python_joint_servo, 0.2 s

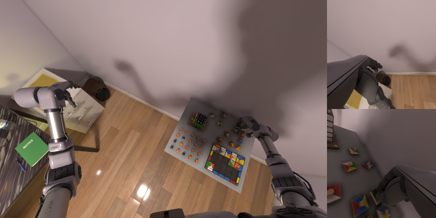R joints -7 41 63 68 -29 -34, 359 -596 46, 0 0 -100, 100 -2 0, 4, tips 15 35 124, 21 54 125, 5 56 125, -11 40 63, -27 38 58. L joints 25 25 93 25 -81 1, 593 424 338, 0 0 -100, -100 0 0, 96, tips 15 12 123, 26 -105 124, 5 -106 125, -16 -106 122, -40 -102 103. Torso joints 719. Base. Camera 215 -8 946, 36 -5 -93, -14 -99 0
right.servo_j([-0.123, 0.712, 1.105, 1.190, -0.515, -0.587])
right.gripper.move(0.004)
right.move_thumb(0.015, 0.035, 0.124)
right.move_index(0.021, 0.054, 0.125)
right.move_middle(0.005, 0.056, 0.125)
right.move_ring(-0.011, 0.040, 0.063)
right.move_little(-0.027, 0.038, 0.058)
left.servo_j([0.442, 0.441, 1.615, 0.438, -1.407, 0.019])
left.gripper.move(0.096)
left.move_thumb(0.015, 0.012, 0.123)
left.move_index(0.026, -0.105, 0.124)
left.move_middle(0.005, -0.106, 0.125)
left.move_ring(-0.016, -0.106, 0.122)
left.move_little(-0.040, -0.102, 0.103)
torso.move(0.719)
base.move(0.000, 0.000, 0.000)

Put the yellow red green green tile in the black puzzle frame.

right.servo_j([-0.296, 0.820, 1.279, 1.457, -0.559, -0.852])
right.gripper.move(0.000)
right.move_thumb(0.016, 0.042, 0.122)
right.move_index(0.021, 0.050, 0.124)
right.move_middle(0.005, 0.052, 0.123)
right.move_ring(-0.011, 0.040, 0.061)
right.move_little(-0.027, 0.038, 0.056)
left.servo_j([0.443, 0.441, 1.615, 0.437, -1.407, 0.019])
